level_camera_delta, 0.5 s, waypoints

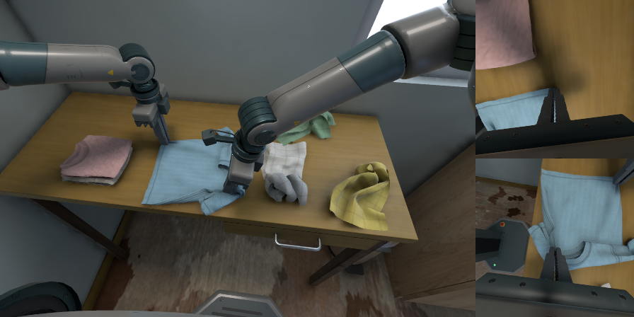R -26 548 316, -26 97 3, 12 0 99, 4. L -231 553 491, 0 100 0, 13 0 99, 4. Base. Head 7 53. Camera 1414, 0 80 60, 100 0 0

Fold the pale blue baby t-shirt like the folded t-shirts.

R462501504500500500501 L456500507500500500501 B500500500 E500500
